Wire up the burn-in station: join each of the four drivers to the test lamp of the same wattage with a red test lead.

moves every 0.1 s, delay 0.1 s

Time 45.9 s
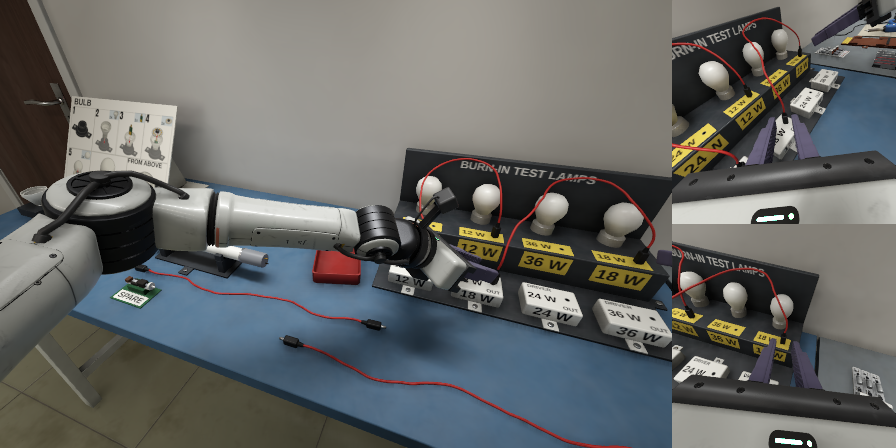C533 R638581347514551585599500484029e633536215 L563593355581551531535500406029e439542314

R492474459 L485483494
R493477464 L487485495
R495481471 L489489496
R497488481 L493494498
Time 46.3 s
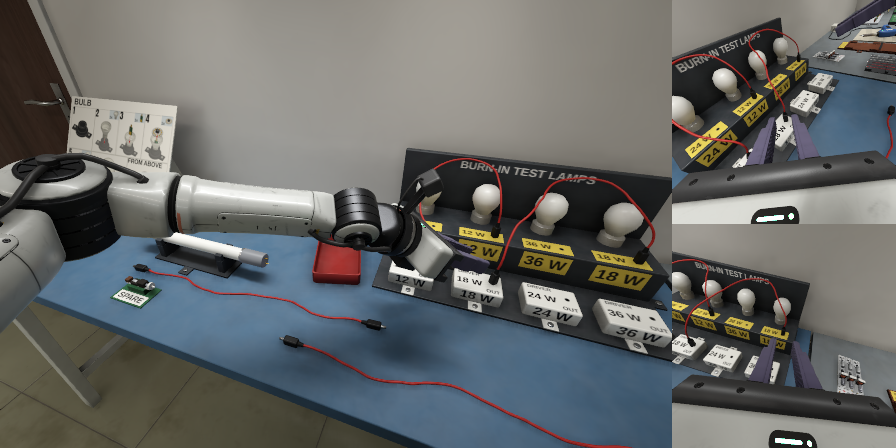C533 R635569329514550585599500484029e632542197 L557586352581551530535500406029e431538313

R498495491 L497496499
R500499497
L500500500
hold
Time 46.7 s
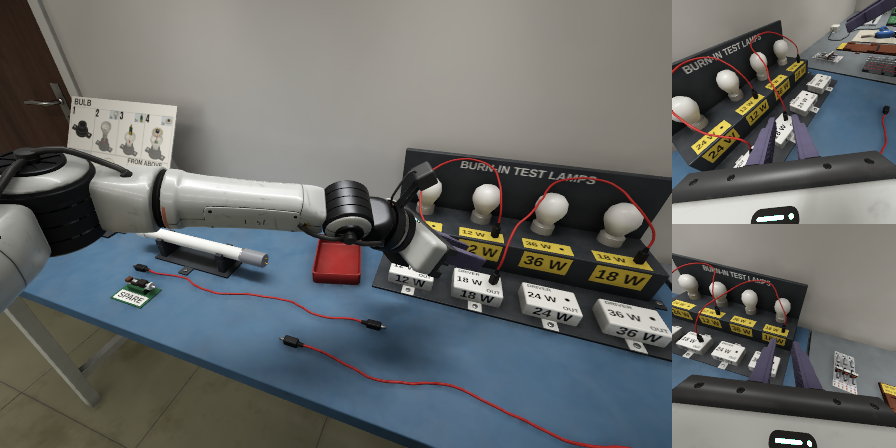C533 R634566324514551585599500484029e631545193 L555584352581551530535500406029e429536313

hold
R495499499498499499500 L495498501500501502500
R488498496496497498500 L488495502501502505500e496484498
R479495492492495497500 L478489503502503509500e491478496
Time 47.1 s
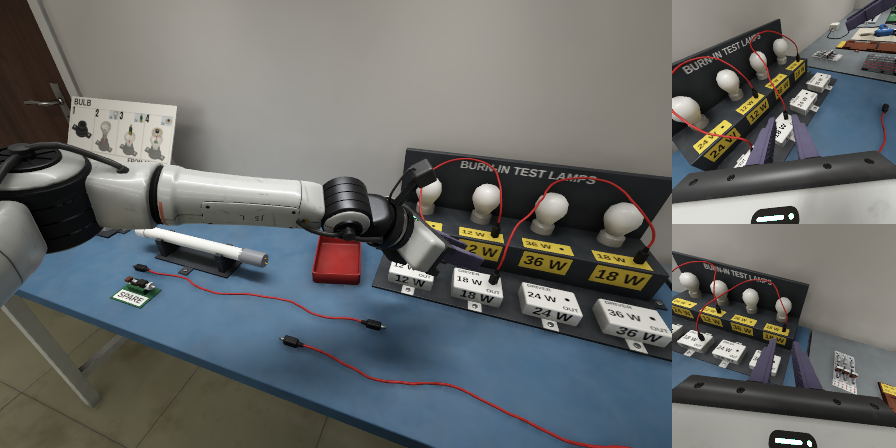C533 R631566323513553584599498486029e631544193 L552583352579553529534502406029e428533312

R473494490489494495500 L470484503502505512500e484479494
R467493488486492494500 L463481504502506514500e481482493
R465493487485491494500 L461480505502507515500e484483493
R464492486485491494500 L460480505502508516500e487484493
